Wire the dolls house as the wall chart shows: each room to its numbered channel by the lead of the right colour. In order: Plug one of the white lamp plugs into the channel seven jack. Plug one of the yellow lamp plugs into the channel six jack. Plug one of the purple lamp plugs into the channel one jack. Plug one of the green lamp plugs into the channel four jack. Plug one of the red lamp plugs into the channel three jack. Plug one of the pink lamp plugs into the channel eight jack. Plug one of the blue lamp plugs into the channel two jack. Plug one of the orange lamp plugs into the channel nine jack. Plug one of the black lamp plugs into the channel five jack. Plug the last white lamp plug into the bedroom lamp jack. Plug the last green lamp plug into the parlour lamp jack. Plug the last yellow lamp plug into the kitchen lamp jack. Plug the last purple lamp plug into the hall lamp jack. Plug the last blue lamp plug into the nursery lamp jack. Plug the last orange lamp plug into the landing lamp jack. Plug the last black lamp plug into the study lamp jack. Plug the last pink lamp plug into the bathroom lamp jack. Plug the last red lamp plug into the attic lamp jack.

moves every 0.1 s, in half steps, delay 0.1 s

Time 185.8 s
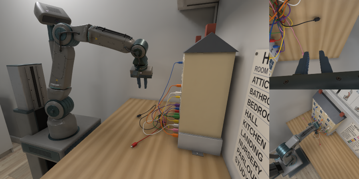C515 R510547436507590544402498519023e420478421

R475516510498438500500
R477520510498438502500
R480520506500438502500
R482522506502440502500
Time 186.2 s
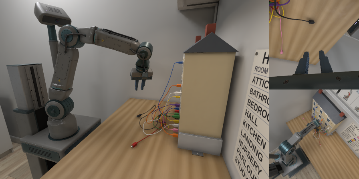C515 R504551437487590540403497475023e426480422

R486524505504440504500
R490528505506440505500
R494532505507440509500
R498536504509442513500
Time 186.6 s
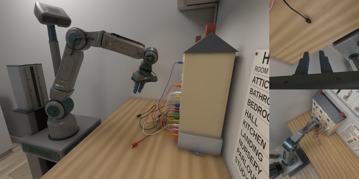C515 R502556439468589533423496436023e435483422

R504540504510442517500
R512546501510446521500
R516550499510450525500
R520560498508458527500e587572512
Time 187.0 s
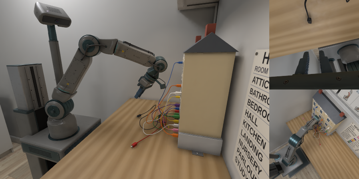C515 R502564439447582521456494411023e449492422

R518568498506468526500e580572515
R512564499501482516500
R504550498501492506500
R500528498
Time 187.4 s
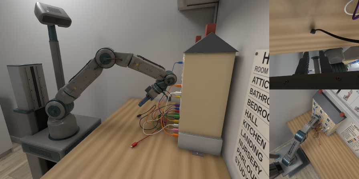C515 R506577439430571510479493403023e465505424

hold
R500500500500500500500
hold
R500496502
